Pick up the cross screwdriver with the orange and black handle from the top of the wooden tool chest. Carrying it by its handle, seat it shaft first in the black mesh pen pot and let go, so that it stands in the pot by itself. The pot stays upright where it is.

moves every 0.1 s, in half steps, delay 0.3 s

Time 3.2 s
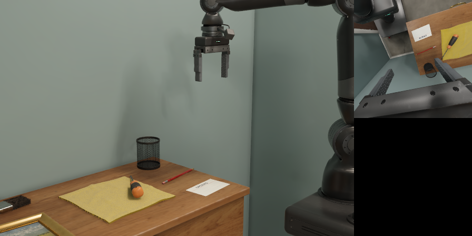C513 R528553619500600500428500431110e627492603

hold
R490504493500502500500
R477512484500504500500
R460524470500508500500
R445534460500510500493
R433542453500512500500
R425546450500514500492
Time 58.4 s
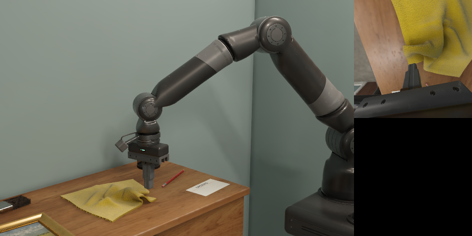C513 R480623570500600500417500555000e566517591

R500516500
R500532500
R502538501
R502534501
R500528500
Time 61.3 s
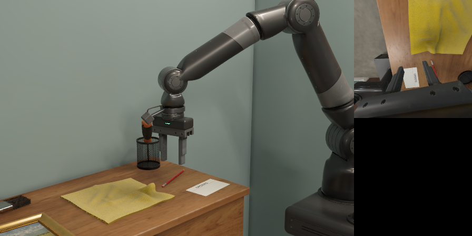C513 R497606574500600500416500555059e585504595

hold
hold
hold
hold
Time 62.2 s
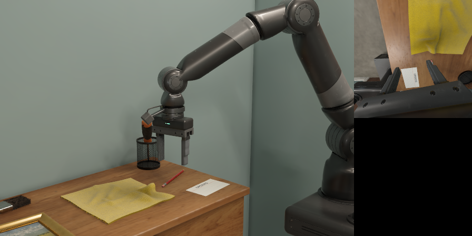C513 R497606574500600500416500555069e585504594

done
